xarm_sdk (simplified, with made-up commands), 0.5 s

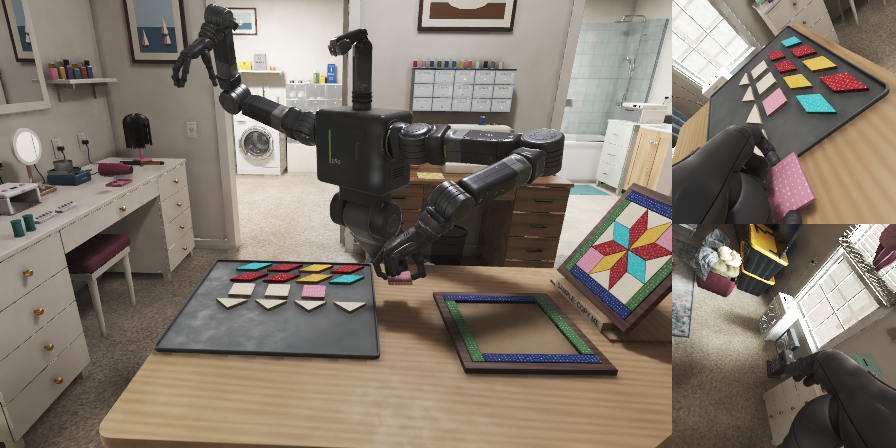R 341 -393 475, 0 0 -100, 100 0 0, 96, tips 15 -12 123, 21 106 124, 4 106 125, -13 107 122, -28 104 102. L 324 386 58, -1 3 -100, -64 76 3, 33, tips 16 -13 110, 15 -79 111, 7 -44 65, -10 -41 58, -22 -41 52. Base. Camera 1059 851 514, -69 -63 -35, -67 74 1
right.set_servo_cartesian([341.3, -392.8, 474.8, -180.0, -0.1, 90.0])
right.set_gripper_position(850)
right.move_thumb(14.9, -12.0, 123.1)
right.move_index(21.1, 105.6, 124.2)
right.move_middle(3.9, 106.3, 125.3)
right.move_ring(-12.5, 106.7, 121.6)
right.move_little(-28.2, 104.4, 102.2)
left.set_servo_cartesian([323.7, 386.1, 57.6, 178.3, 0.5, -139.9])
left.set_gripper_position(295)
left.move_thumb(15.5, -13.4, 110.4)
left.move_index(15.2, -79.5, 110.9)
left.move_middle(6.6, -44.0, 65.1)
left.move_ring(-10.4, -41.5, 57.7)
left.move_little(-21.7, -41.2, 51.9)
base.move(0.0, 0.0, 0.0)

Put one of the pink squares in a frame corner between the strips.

right.set_servo_cartesian([341.4, -392.9, 474.8, -180.0, 0.0, 90.0])
left.set_servo_cartesian([256.0, 491.1, 57.4, 175.8, 0.1, -139.1])
left.set_gripper_position(162)
left.move_thumb(14.9, -18.0, 110.3)
left.move_index(15.5, -74.8, 110.1)
left.move_middle(6.6, -44.0, 65.0)
left.move_ring(-10.6, -41.6, 57.6)
left.move_little(-21.3, -40.7, 52.0)
base.move(-0.1, 0.1, 0.0)
